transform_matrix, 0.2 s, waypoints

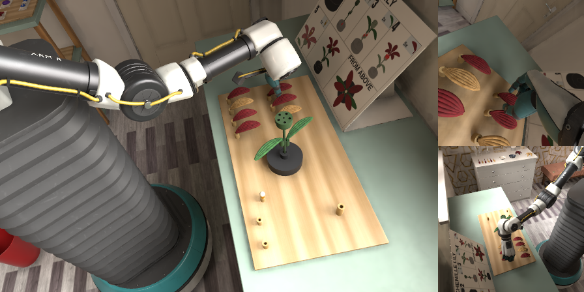R 607 -197 51, 15 -4 -99, 43 90 3, 17, tips 15 24 124, 15 70 126, 7 44 74, -10 41 66, -21 39 60. Base. Camera 183 -711 712, 22 55 -80, 81 -56 -16
matrix: -0.891 0.429 0.151 0.607 0.428 0.903 -0.041 -0.197 -0.154 0.028 -0.988 0.051; gripper: 0.017; thumb: 0.015 0.024 0.124; index: 0.015 0.070 0.126; middle: 0.007 0.044 0.074; ring: -0.010 0.041 0.066; little: -0.021 0.039 0.060
base: 0.000 0.000 0.000

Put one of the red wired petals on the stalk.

matrix: -0.891 0.429 0.150 0.607 0.428 0.903 -0.041 -0.197 -0.153 0.028 -0.988 0.052; gripper: 0.009; thumb: 0.015 0.029 0.124; index: 0.015 0.063 0.125; middle: 0.006 0.044 0.074; ring: -0.010 0.041 0.065; little: -0.021 0.039 0.059
base: 0.000 0.000 0.001
